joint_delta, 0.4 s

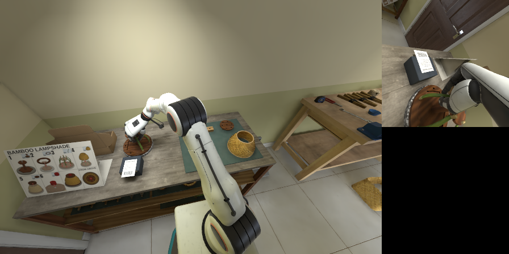R joints -21 42 80 34 69 -151, 633 391 149, 23 21 -95, -47 88 8, 0, tips 21 52 176, 23 81 178, 9 64 89, -15 61 80, -31 58 74. Torso joints 573. Base. Camera 22 142 822, 69 -14 -71, -19 -98 0

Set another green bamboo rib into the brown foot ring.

R501500503503497497500t501510497i501491497m500499500r500500499l501500500 B500500500
